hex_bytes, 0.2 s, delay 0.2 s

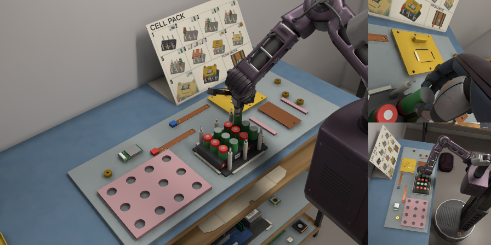R 134 734 916, 1 100 2, 25 -2 97, 19, tips 13 24 104, 19 56 105, 5 55 105, -9 36 47, -18 35 42. Base. Camera 1708, -3 65 76, 100 4 0

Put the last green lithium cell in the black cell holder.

7FA8038407F97FB7F7F2B800800800800800800800800800800800800800800800800800800
